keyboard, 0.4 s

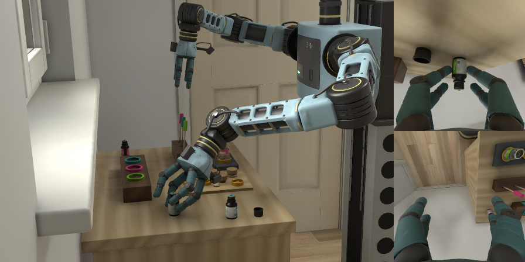R -59 320 1817, -17 99 -1, 7 0 -100, 112, tips 19 -66 131, 19 66 131, -19 66 131, -19 -66 131. L -74 484 1178, -58 67 -46, 62 0 -78, 24, tips 19 20 132, 19 -21 131, -19 -29 131, -19 29 131. Base. Camera 522, -1 26 96, 100 3 0

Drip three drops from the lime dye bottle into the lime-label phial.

L> x17 thumb 0 -3 -2 index 0 4 -1
